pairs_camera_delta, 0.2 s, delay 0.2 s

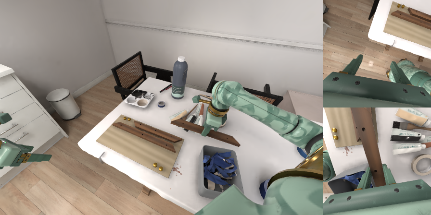R 190 99 575, -12 71 70, 33 -63 70, 32. L -429 158 451, 14 38 91, 94 25 -25, 80. Base. Head -29 44. Camera 1364, 0 -72 -69

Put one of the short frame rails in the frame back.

R: position x=+98 y=+36 z=-40 rotation rx=+0.1 ry=-0.3 rz=+0.9 grip=-31 | L: position x=+0 y=+0 z=+0 rotation rx=+0.0 ry=-0.1 rz=+0.0 | base forward=+0 left=+0 turn_left=+0.0
